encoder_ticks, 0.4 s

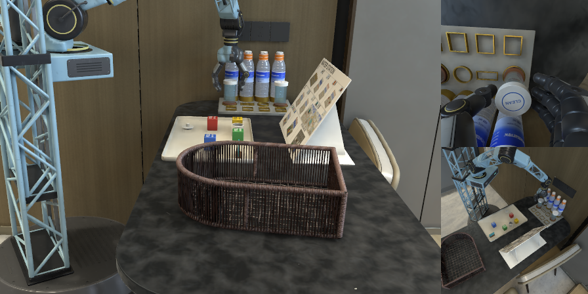R joints 24 56 44 96 -50 49 -105, 762 75 96, 0 0 -100, -84 54 0, 70, tips 0 -48 176, 30 46 178, 0 45 178, -30 45 178. Torso joints 509. Base. Camera -353 -1631 523, 50 80 -33, 85 -53 2
2318,2683,2547,3144,1484,2606,854,70,0,-48,176,30,46,178,0,45,178,-30,45,178,509,0,0,2048

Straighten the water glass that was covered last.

2317,2684,2545,3145,1481,2601,856,56,0,-39,176,30,39,178,0,39,178,-30,38,178,509,0,0,2048
